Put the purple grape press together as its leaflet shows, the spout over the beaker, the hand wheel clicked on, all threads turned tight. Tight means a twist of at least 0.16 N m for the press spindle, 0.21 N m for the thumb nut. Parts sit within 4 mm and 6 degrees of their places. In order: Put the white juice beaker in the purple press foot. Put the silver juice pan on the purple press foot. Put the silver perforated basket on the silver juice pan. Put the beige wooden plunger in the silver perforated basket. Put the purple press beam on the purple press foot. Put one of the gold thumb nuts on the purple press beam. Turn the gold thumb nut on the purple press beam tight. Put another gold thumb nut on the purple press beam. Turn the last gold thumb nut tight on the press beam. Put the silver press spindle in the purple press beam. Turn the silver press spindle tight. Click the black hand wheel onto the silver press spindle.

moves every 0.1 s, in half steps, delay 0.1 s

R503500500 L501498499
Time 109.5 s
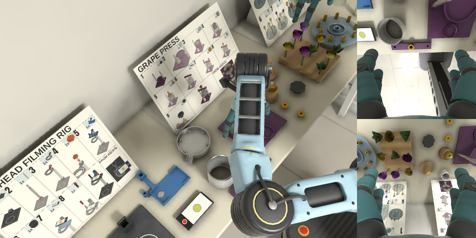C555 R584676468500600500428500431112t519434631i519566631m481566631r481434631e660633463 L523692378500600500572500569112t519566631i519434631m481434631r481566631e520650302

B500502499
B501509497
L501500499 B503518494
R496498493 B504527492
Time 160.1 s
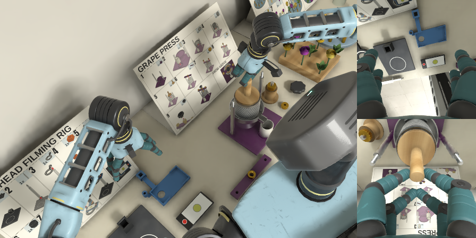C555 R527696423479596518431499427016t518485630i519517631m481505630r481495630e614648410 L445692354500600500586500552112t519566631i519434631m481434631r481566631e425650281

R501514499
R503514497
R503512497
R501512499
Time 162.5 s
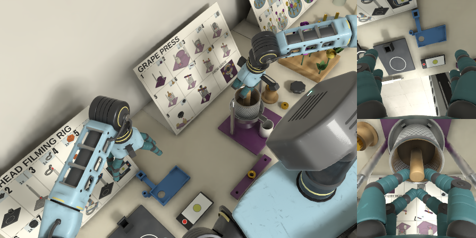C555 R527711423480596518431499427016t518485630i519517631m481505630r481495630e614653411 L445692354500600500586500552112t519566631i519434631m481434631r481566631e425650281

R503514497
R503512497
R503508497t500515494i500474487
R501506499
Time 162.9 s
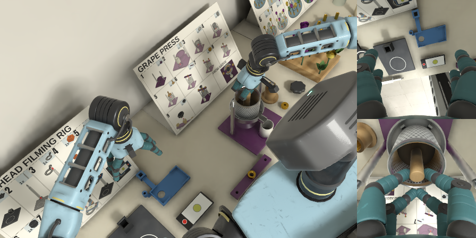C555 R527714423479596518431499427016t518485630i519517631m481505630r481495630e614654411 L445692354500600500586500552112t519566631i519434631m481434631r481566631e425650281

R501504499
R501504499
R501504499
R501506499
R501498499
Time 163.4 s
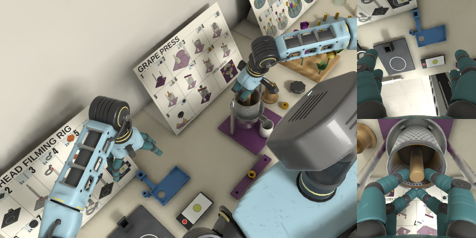C555 R527715423479596518431499427016t518485630i519516630m481505630r481495630e614654411 L445692354500600500586500552112t519566631i519434631m481434631r481566631e425650281

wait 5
Rt500512496i500479491m500482490r500518490
R501500499t500505499i500492498m500493497r500507497
Rt500499500i500501500m500501500r500499500
Rt500497500i500503500m500503500r500497500
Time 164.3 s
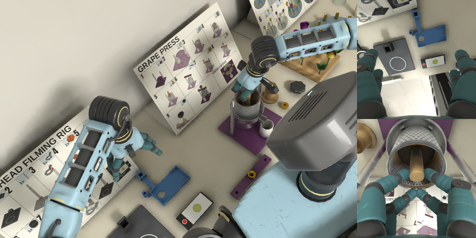C555 R527715423479596518431499427017t518484631i519517631m481506630r481494630e614654411 L445692354500600500586500552112t519566631i519434631m481434631r481566631e425650281

Rt500495500i500504500m500505500r500495500
R501496499t500492500i500508500m500513500r500487500
R501476499t500495500i500506500m500513500r500487500
R501448499500496500500t501500500i500501500
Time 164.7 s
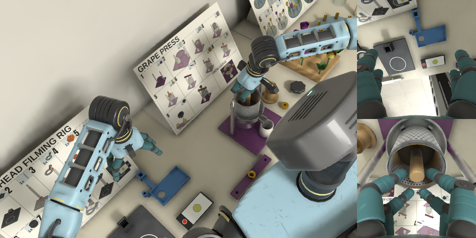C555 R527715423480596518431499427030t518477631i519523631m481514631r481486631e614654411 L445692354500600500586500552112t519566631i519434631m481434631r481566631e425650281

R503418491497476497500i500498500m500505500r500495500
R502398477496454493500
R503406448494436489500
R502432416494428489500
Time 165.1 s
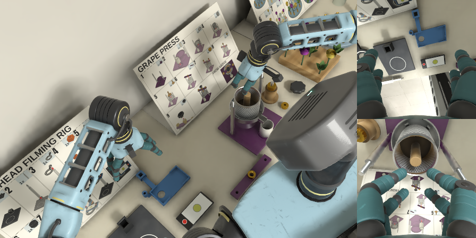C555 R527701421479597514443499418028t519478631i519523631m481521631r481479631e615651410 L445692354500600500586500552112t519566631i519434631m481434631r481566631e425650281

R501476391495426487500
R502514381495424487500e479492505
R505544378497424486500
R505558381497424486500
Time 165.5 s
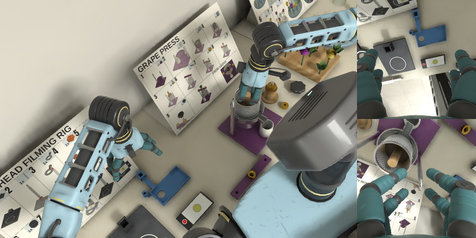C555 R527698403482598503483500402028t519478631i519522631m481521631r481478631e613648410 L445692354500600500586500552112t519566631i519434631m481434631r481566631e425650281

R505568384498424484500
R503572385500424486500
R504576388501426487500
R504578391502426489500
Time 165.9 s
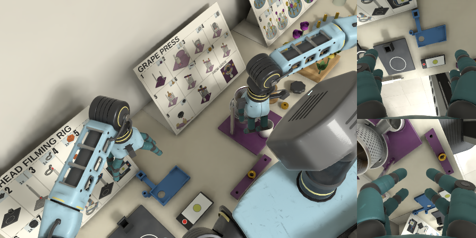C555 R527709384491600498526500403028t519478631i519522631m481521631r481478631e605649412 L445692354500600500586500552112t519566631i519434631m481434631r481566631e425650281

R505580398505428489500e410516509
R503578409505434491500
R504568432504446493500
R503554456504460496500
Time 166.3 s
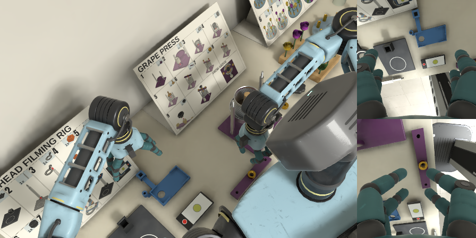C555 R528722368499600499562500422028t519478631i519522631m481521631r481478631e590652414 L445692354500600500586500552112t519566631i519434631m481434631r481566631e425650281

R505534477501476499500
R504516490
hold
hold
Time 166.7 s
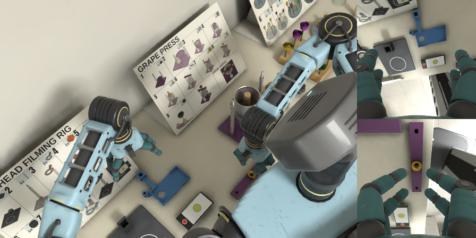C555 R528728364500600500572500431028t519478631i519522631m481521631r481478631e583655414 L445692354500600500586500552112t519566631i519434631m481434631r481566631e425650281

hold
R503512500t500492500i500508500m500509500r500491500
R503528500
R503546500r500493500
R503560500m500503500
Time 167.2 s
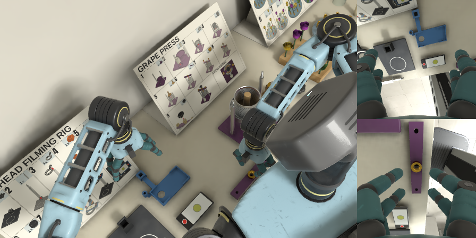C555 R528731364500600500572500431041t519472631i519528631m481528631r481471631e583656414 L445692354500600500586500552112t519566631i519434631m481434631r481566631e425650281

R503570500
R503572500501502501500
R503570500
R504564498e484528499
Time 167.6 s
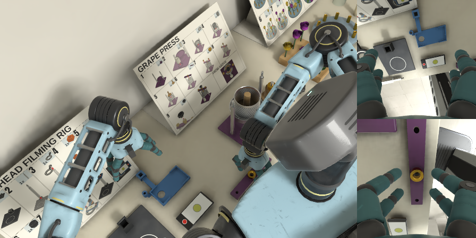C555 R528743364500600500572500431044t519470631i519530631m481530631r481470631e581662414 L445692354500600500586500552112t519566631i519434631m481434631r481566631e425650281

R504550498e489522498 Le500500503
R503536500
R503520500
R501510499500500500500
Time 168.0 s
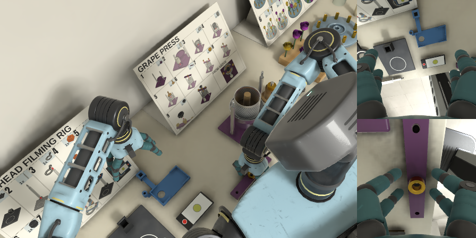C555 R528751364500600500572500430044t519470631i519530631m481530631r481470631e579667414 L445692354500600500586500552112t519566631i519434631m481434631r481566631e425650281

hold
hold
hold
Rt500505500i500495500m500495500r500505500
hold
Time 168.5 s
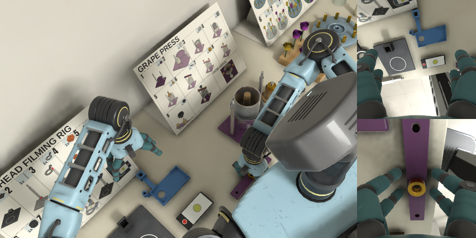C555 R528752364500600500572500430043t519471631i519530631m481530631r481470631e578667414 L445692354500600500586500552112t519566631i519434631m481434631r481566631e425650281

R503500500t500505500i500495500
Rt500505500i500495500m500496500r500504500
Rt500505500i500495500m500496500r500504500
Rt500505500i500495500m500496500r500504500
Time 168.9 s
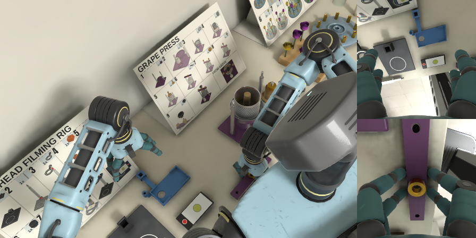C555 R528752364500600500572500430030t519478631i519524631m481524631r481475631e578667414 L445692354500600500586500552112t519566631i519434631m481434631r481566631e425650281

Rt499500500i500495500m500496500r500504500
Ri500501500m500501500r500504500
Rt500501500i500499500m500499500r500499500
Rt500511497i500486496m500487496r500512496
Rt500519493i500473488m500474489r500526489
Rt500524489i500465482m500466483r500534483
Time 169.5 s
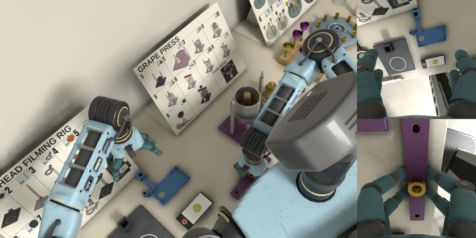C555 R528752364500600500572500430026t519479631i519522631m481522631r481479631e578667414 L445692354500600500586500552112t519566631i519434631m481434631r481566631e425650281

R503486500
R503464500r500532483
R505436510t500522490i500466482
R506410525
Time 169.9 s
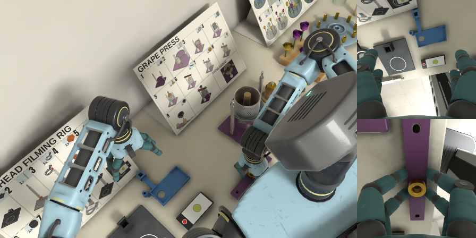C555 R528750364500600500572500430023t518481630i519520631m481521630r481481630e579666414 L445693354500600500586500552112t519566631i519434631m481434631r481566631e425650281

R510392542
R515388558
R516392570
R518400580
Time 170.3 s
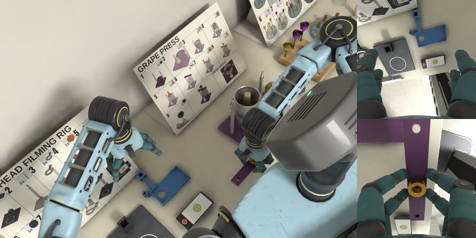C555 R529734370500600500572500430023t518481630i519520631m481521630r481481630e588658415 L445692354500600500586500552112t519566631i519434631m481434631r481566631e425650281

R520404587e582462489
R521408591e576470486
R521412594e572474485
R521414597e559480484
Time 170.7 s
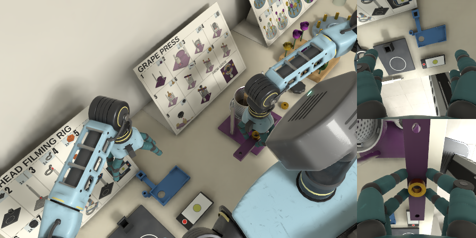C555 R532718384500600500572500430023t518481630i519520631m481521630r481481630e602651413 L445692354500600500586500552112t519566631i519434631m481434631r481566631e425650281

R523418598e550484484
R522418600e541486486
R522424600e529490489
R523430598e522490491
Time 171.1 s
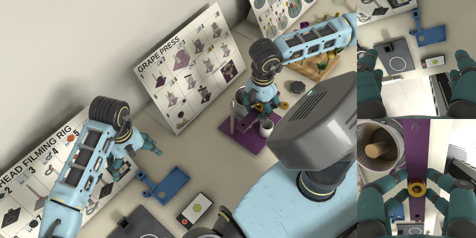C555 R536705401500600500572500431023t518481630i519520631m481521630r481481630e612649411 L445692354500600500586500552112t519566631i519434631m481434631r481566631e425650281

R521450586e514494494
R518474566
R510492542
hold
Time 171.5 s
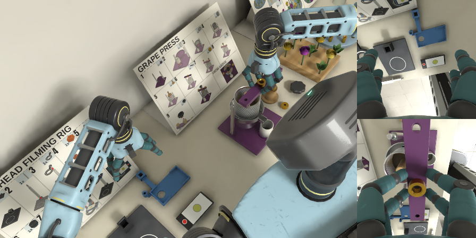C555 R539696416500600499572500431023t518481630i519520631m481521630r481481630e615648409 L445692354500600500586500552112t519566631i519434631m481434631r481566631e425650281

hold
R501498501
hold
hold
R483500501
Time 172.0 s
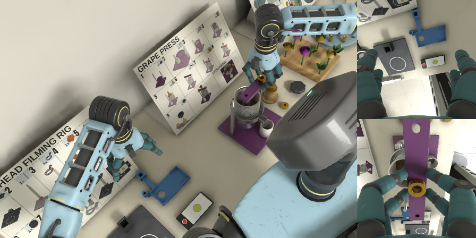C555 R539696419500600500572500430023t518481630i519520631m481521630r481481630e615648409 L445692354500600500586500552112t519566631i519434631m481434631r481566631e425650281

R465506503
R455508504500498500500
R456508506
R466506504
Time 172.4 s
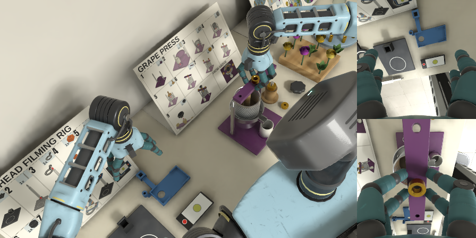C555 R533698420501600500572499431023t518481630i519520631m481521630r481481630e609648411 L445693354500600500586500552112t519566631i519434631m481434631r481566631e425650281

R477502501
hold
R496498499
hold
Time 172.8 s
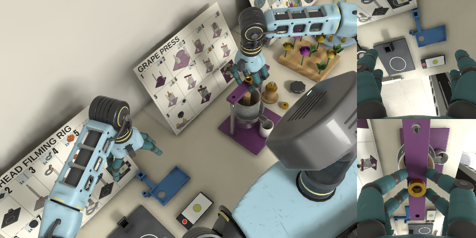C555 R530699420500600500572499431023t518481630i519520631m481521630r481481630e606648412 L445692354500600500586500552112t519566631i519434631m481434631r481566631e425650281

R501496499499500501500
hold
hold
hold
R501498499
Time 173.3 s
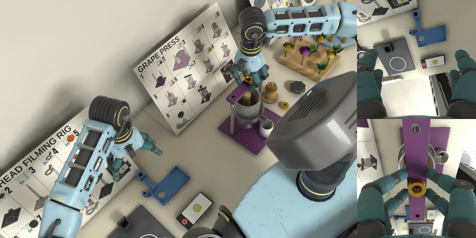C555 R530699420500600499572499431023t518481630i519520631m481521630r481481630e606648412 L445692354500600500586500552112t519566631i519434631m481434631r481566631e425650281

R501498499500502500500
R501502499
R503506497
R503510497
R503510497
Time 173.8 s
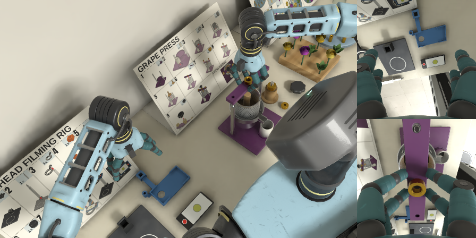C555 R530700420500600499572499430023t518481630i519520631m481521630r481481630e606648412 L445692354500600500586500552112t519566631i519434631m481434631r481566631e425650281

R501510499
R500510497
R500512497
R501512496
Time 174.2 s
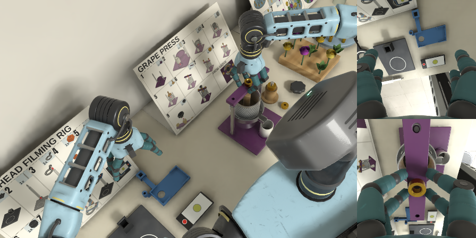C555 R530702420500600499572499430023t518481630i519520631m481521630r481481630e606649412 L445692354500600500586500552112t519566631i519434631m481434631r481566631e425650281

R503510497
R503510497
R501510499
R501512499
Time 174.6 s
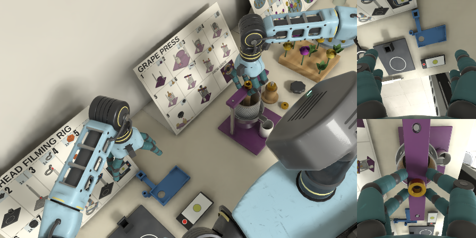C555 R530704420500600499572499430023t518481630i519520631m481521630r481481630e606650412 L445692354500600500586500552112t519566631i519434631m481434631r481566631e425650281

R501510499
R501508499
R501504499
R503504497
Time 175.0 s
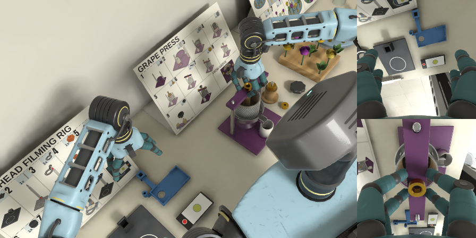C555 R530707420500600499572499430023t518481630i519520631m481521630r481481630e606651413 L445692354500600500586500552112t519566631i519434631m481434631r481566631e425650281

R503502497
R503502497
R501496499
hold
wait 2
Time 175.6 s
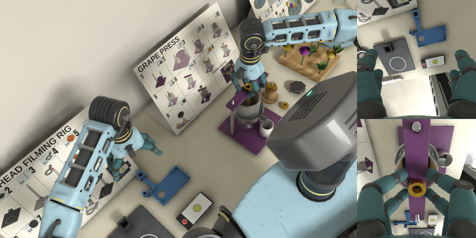C555 R530707420500600499572499430023t518481630i519520631m481521630r481481630e606651413 L445692354500600500586500552112t519566631i519434631m481434631r481566631e425650281

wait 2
R503498497t500512496i500479492m500480493r500518493
Rt500501500i500498500m500498500r500502500
Rt500498500i500502500m500502500r500498500
R501500499t500497500i500504500m500504500r500496500
Rt500495500i500505500m500505500r500495500
R501496499501498499500t500495500m500505500r500495500
R501476499m500502500
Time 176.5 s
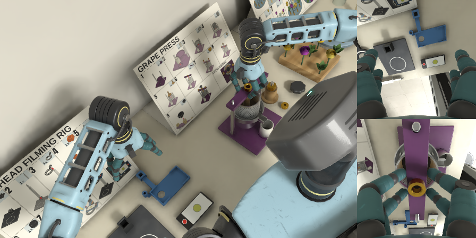C555 R530707420500600499572499430032t518477631i519525631m481525631r481476631e606651413 L445692354500600500586500552112t519566631i519434631m481434631r481566631e425650281

R506454500500496500500
R524434506500478500500
R550428514500458500500
R581442524500438500500
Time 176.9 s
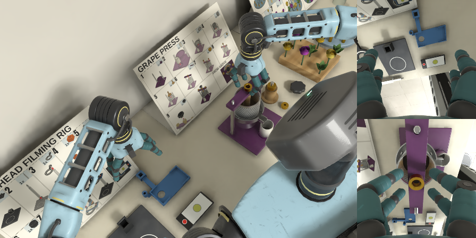C555 R531701420500600499575499433037t518473631i519527631m481527631r481473631e607649412 L445693354500600500586500552112t519566631i519434631m481434631r481566631e425650281

R606464531500426500500
R619490534500420500500
R621510537500416500500
R613536535501416499500
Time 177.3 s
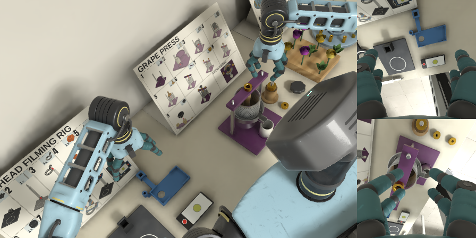C555 R546694425500600500594500467038t518473631i519527631m481527631r481473631e620651408 L445692354500600500586500552112t519566631i519434631m481434631r481566631e425650281

R601560532501416499500
R580588523501416499500
R557606515501420499500
R536618506501428499500
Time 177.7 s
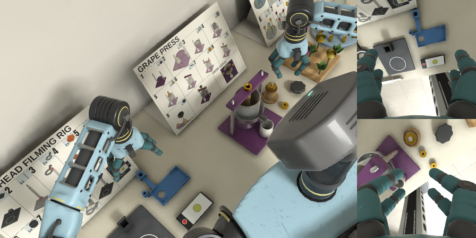C555 R563703431499600500599501515038t518473631i519527631m481527631r481473631e633658402 L446692354500600500586500552112t519566631i519434631m481434631r481566631e425650281

R520622502500440500500e511522491
R508620500500460500500
R504612498
R503592497
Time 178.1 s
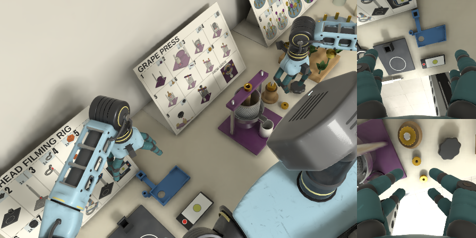C555 R567723432500600499587500549038t518473631i519527631m481527631r481473631e636662400 L446692354500600500586500552112t519566631i519434631m481434631r481566631e425650281

R501568496
R500538497
hold
hold
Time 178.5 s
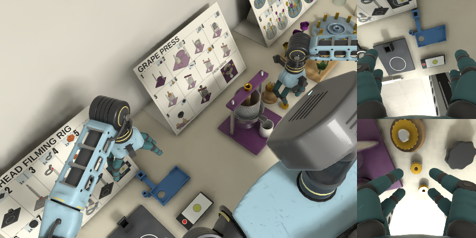C555 R567736432500600500585500552038t518473631i519527631m481527631r481473631e636665401 L446692354500600500586500552112t519566631i519434631m481434631r481566631e425650281

hold
hold
R501512499t500504500i500495500m500495500r500505500
R500528500
R500540500t500502500i500499500m500499500r500501500
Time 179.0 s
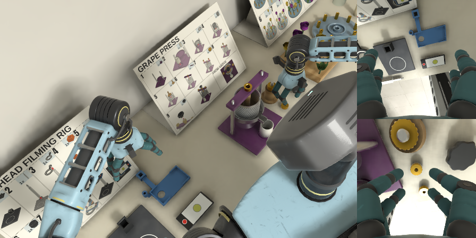C555 R567737432500600500585500552036t518474631i519526631m481526631r481474631e635665401 L446692354500600500586500552112t519566631i519434631m481434631r481566631e425650281

R499546499t500504499i500493498m500494498r500506498
R500548497501502501500t500500501i500499500m500499500r500501500
R500550497t500505499i500491497m500491498r500509498
R501544499t500510497i500484495m500484495r500515495
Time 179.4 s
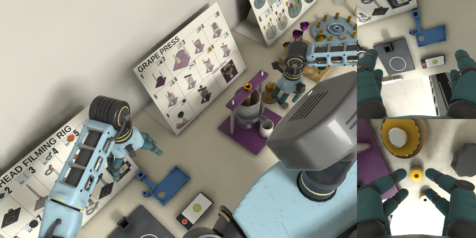C555 R567745432500600500586500552026t518478631i519520631m481521630r481479630e634667402 L446692354500600500586500552112t519566631i519434631m481434631r481566631e425650281

R500536497t500499500i500502501m500502501r500498501
R501522499t500496501
Ri500510503
Rt500498501
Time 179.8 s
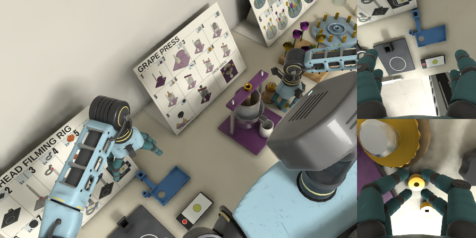C555 R567751432500600500586500551021t518480630i519517630m481517630r481482630e633669403 L446692354500600500586500552112t519566631i519434631m481434631r481566631e425650281

R500500497
hold
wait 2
Rt500505500i500495500m500495500r500505500
hold
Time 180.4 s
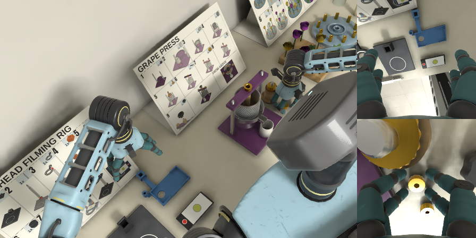C555 R567752432500600500586500551028t518478631i519522631m481522631r481478631e633669403 L446692354500600500586500552112t519566631i519434631m481434631r481566631e425650281

Rt500505500i500495500m500495500r500505500
Rt500505500i500495500m500495500r500505500
Rt500505500i500495500m500495500r500505500
Rt500505500i500495500m500495500r500505500
